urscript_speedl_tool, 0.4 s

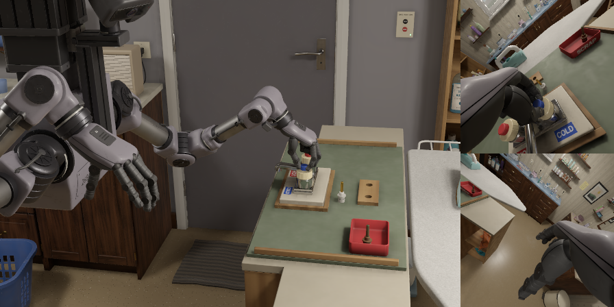R -211 510 1012, 0 100 0, 98 0 -21, 96, tips 15 -12 123, 26 105 124, 5 106 125, -16 106 122, -40 102 103. L 186 807 1754, 2 100 -1, -97 2 23, 13, tips 13 -34 124, 22 -61 124, 5 -63 125, -11 -40 59, -27 -38 54. Base. Camera 927, -2 40 92, 100 4 0

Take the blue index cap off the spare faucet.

speedl(in_tool([0.000, 0.000, 0.000, 0.00, 0.00, 0.00]), a=5) # right
rq_move(0) # right
set_thumb([0.000, 0.000, 0.000]) # right
set_index([0.000, 0.000, 0.000]) # right
set_middle([0.000, 0.000, 0.000]) # right
set_ring([0.000, 0.000, 0.000]) # right
set_little([0.000, 0.000, 0.000]) # right
speedl(in_tool([-0.002, -0.002, -0.010, 0.00, 0.00, 0.00]), a=5) # left
rq_move(255) # left
set_thumb([0.000, 0.000, 0.000]) # left
set_index([0.000, 0.000, 0.000]) # left
set_middle([0.000, 0.000, 0.000]) # left
set_ring([0.000, -0.001, -0.002]) # left
set_little([0.000, -0.003, -0.006]) # left
set_base([0.000, 0.000, 0.000])
